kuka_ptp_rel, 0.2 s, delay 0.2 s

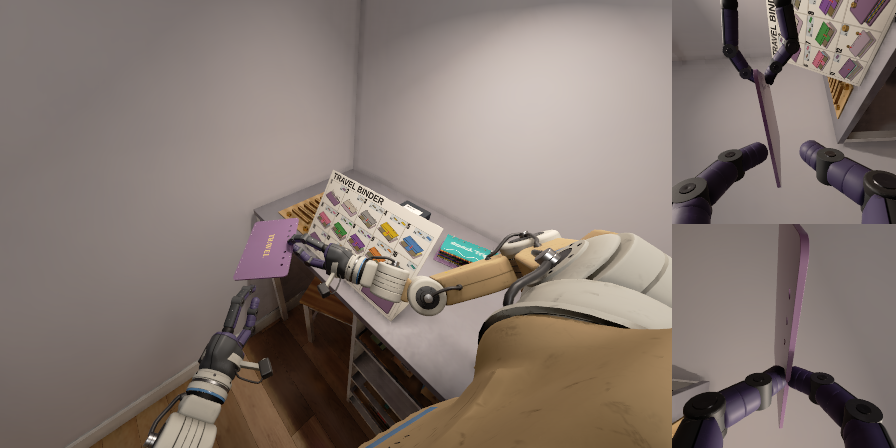R joints 17 60 -65 115 39 -8 40, 473 -259 254, 92 38 -1, -2 7 100, 0, tips 0 -5 145, 0 8 146. L joints 35 10 -90 91 34 -15 34, 421 -123 230, 66 -75 0, 0 0 -100, 24, tips 0 20 146, 0 -20 147. Torso joints 700. Base. Head -40 39. Camera 80 -58 670, 59 -50 -63, -65 -76 0

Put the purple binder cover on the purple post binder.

R: PTP_REL {A1 -0.76, A2 -0.68, A3 -0.09, A4 0.01, A5 1.10, A6 0.03, A7 -0.58}
L: PTP_REL {A1 0.03, A2 -0.04, A3 0.02, A4 -0.10, A5 -0.05, A6 0.02, A7 0.06}
L: GRIP(23.4)
